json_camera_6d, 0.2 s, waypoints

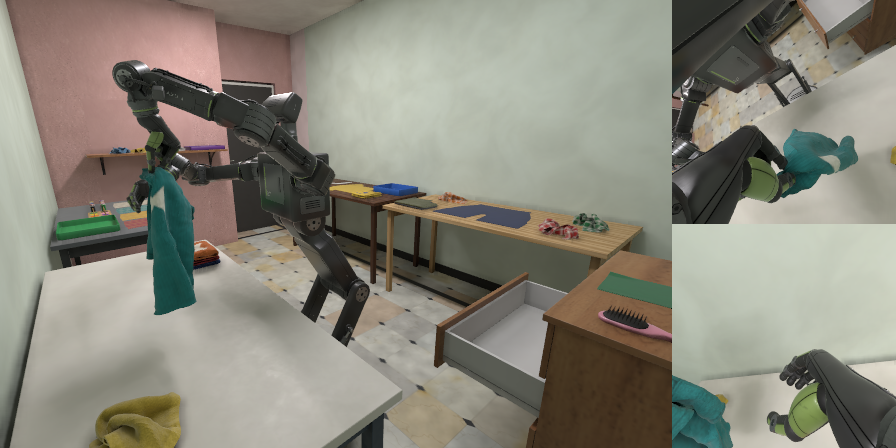R -608 -66 1059, 34 78 -52, -90 13 -41, 47, tips 15 17 124, 21 79 125, 4 79 125, -12 80 122, -28 82 109. L -468 -141 850, -31 95 2, -54 -16 -83, 0, tips 16 -37 124, 17 -52 126, 6 -45 62, -10 -43 56, -22 -42 51. Base. Camera 1370, -2 -96 -27
{"right": {"position": [-0.608, -0.066, 1.059], "rotation": [0.255, -0.609, -0.751, -0.903, 0.127, -0.410], "gripper": 0.047, "thumb": [0.015, 0.017, 0.124], "index": [0.021, 0.079, 0.125], "middle": [0.004, 0.079, 0.125], "ring": [-0.012, 0.080, 0.122], "little": [-0.028, 0.082, 0.109]}, "left": {"position": [-0.468, -0.141, 0.850], "rotation": [0.785, 0.263, -0.561, -0.539, -0.156, -0.828], "gripper": 0.000, "thumb": [0.016, -0.037, 0.124], "index": [0.017, -0.052, 0.126], "middle": [0.006, -0.045, 0.062], "ring": [-0.010, -0.043, 0.056], "little": [-0.022, -0.042, 0.051]}, "base": [0.000, 0.000, 0.000]}

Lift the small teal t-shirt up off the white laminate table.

{"right": {"position": [-0.602, -0.059, 1.045], "rotation": [0.336, -0.623, -0.706, -0.827, 0.162, -0.538], "gripper": 0.050, "thumb": [0.015, 0.014, 0.124], "index": [0.021, 0.080, 0.126], "middle": [0.004, 0.079, 0.125], "ring": [-0.012, 0.080, 0.122], "little": [-0.028, 0.082, 0.109]}, "left": {"position": [-0.463, -0.141, 0.851], "rotation": [0.750, 0.249, -0.612, -0.585, -0.182, -0.790], "gripper": 0.000, "thumb": [0.021, -0.076, 0.103], "index": [0.025, -0.014, 0.101], "middle": [0.006, -0.045, 0.062], "ring": [-0.010, -0.043, 0.055], "little": [-0.022, -0.042, 0.051]}, "base": [0.000, 0.000, 0.000]}
